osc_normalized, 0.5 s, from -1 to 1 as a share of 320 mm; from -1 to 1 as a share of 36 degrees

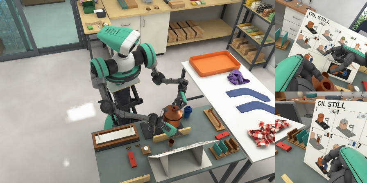R 632 117 160, -12 66 -74, 98 17 0, 49, tips 15 3 124, 15 90 126, 7 44 74, -10 41 66, -21 39 59. L 495 193 217, 11 -85 -51, -98 -18 8, 15, tips 15 -25 125, 15 -64 126, 6 -45 63, -10 -43 56, -22 -42 51. Base. Camera 1293 -584 1466, -61 35 -71, 49 87 1

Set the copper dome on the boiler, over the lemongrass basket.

[0.000, 0.000, 0.000, 0.000, 0.000, 0.000, -0.02, 0.000, 0.000, 0.000, 0.000, 0.000, 0.000, 0.000, 0.000, 0.000, 0.000, 0.000, 0.000, 0.000, 0.000, 0.000, 0.011, 0.004, -0.026, -0.019, 0.043, 0.000, 1.00, 0.000, 0.000, 0.000, 0.000, 0.000, 0.000, 0.000, 0.000, 0.000, 0.000, 0.000, 0.000, 0.000, 0.000, 0.000, 0.000, 0.000, 0.000]
